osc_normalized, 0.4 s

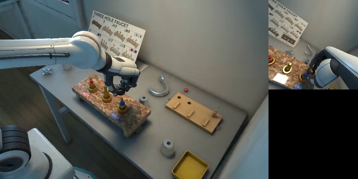R 481 -98 219, 1 1 -100, 99 -11 0, 28, tips 21 40 177, 34 89 178, 9 89 178, -14 60 80, -31 60 72. Base. Camera 86 -519 777, 54 47 -70, 66 -76 -1

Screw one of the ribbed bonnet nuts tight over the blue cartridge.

[-0.004, -0.007, -0.129, -0.002, 0.003, 0.011, 0.81, 0.000, 0.000, 0.000, 0.000, 0.000, 0.000, 0.000, 0.000, 0.000, 0.000, 0.000, 0.000, 0.000, 0.000, 0.000, 0.000, 0.000, 0.000]
